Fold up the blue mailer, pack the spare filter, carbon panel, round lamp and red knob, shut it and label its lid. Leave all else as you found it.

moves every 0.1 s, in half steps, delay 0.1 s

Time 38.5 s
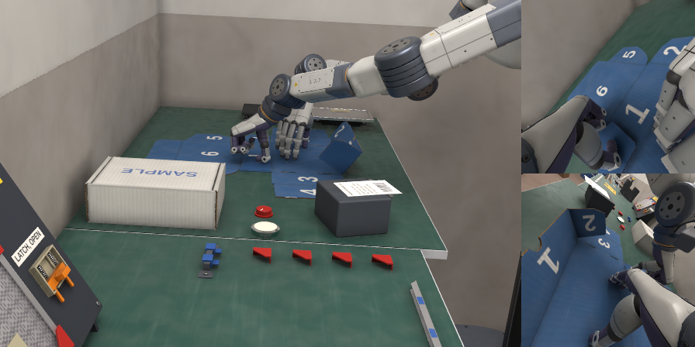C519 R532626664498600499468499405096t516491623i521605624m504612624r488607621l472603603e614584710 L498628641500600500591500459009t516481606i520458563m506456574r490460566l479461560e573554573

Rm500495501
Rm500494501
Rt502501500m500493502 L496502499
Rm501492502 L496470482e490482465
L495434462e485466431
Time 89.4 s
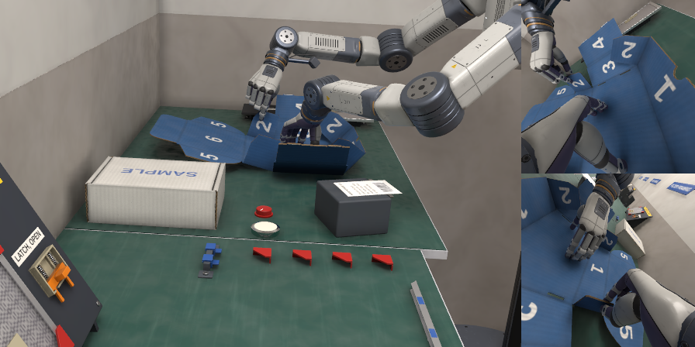C519 R508610687477597500473494404000t514538624i517550625m506544569r490540561l479539555e602569725 L535626648499600502533502406096t515508622i521394624m507393625r487393622l472396602e585568555

R554494495495518509500
R556502495493518509500m500500497r500501497l500501498 Lm497505502
R556512493493518509500
R554522493493518507500t507526487m500500497r500501498l500501498 Lm496505502
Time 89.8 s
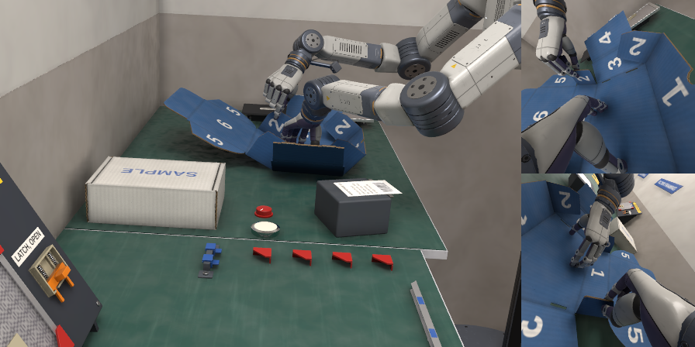C519 R519609686469595500462487409000t512540623i517550625m506544565r490541558l479540553e618575731 L535626647499600502533502406096t515508622i521394624m507394625r487393622l472396602e585568555

R550534494495516505500 Lm496504502
R542544495494512503500 Lm496504502
R532550496496510502500t511522490m500501499r499501499l500501499
R524552497498508500500t509522490 Lm497505502
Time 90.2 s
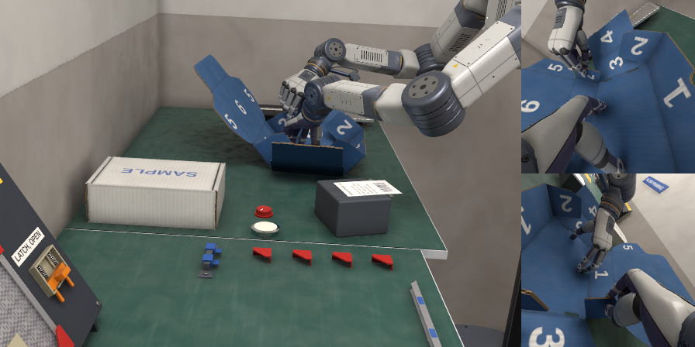C519 R527611685462593499454480414000t509544620i516553625m506544563r490541557l478541552e630578733 L535626647498600502533502406096t515508622i521394624m504393625r487393622l472396602e585568555

R512548500
R502542504r500502499
R497538506501500494500 Lt501500500
Lm499505501
